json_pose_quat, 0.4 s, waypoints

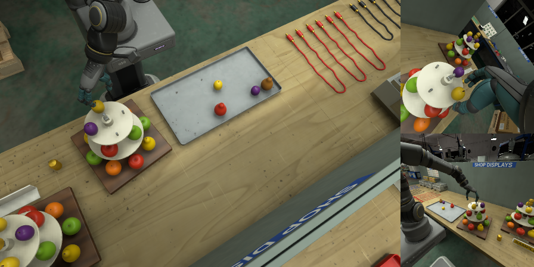R 392 -164 266, -1 0 -100, 35 -94 0, 50, tips 13 8 104, 18 71 106, 3 71 106. Base. Camera 833 -153 909, -30 24 -92, 51 86 6
{"arm": {"position": [0.392, -0.164, 0.266], "rotation": [0.002, -0.984, -0.177, 0.004], "gripper": 0.050, "thumb": [0.013, 0.008, 0.104], "index": [0.018, 0.071, 0.106], "middle": [0.003, 0.071, 0.106]}, "base": [0.000, 0.000, 0.000]}

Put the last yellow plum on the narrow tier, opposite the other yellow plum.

{"arm": {"position": [0.397, 0.014, 0.269], "rotation": [-0.001, -0.951, -0.311, 0.005], "gripper": 0.051, "index": [0.017, 0.072, 0.105], "middle": [0.004, 0.071, 0.106]}}
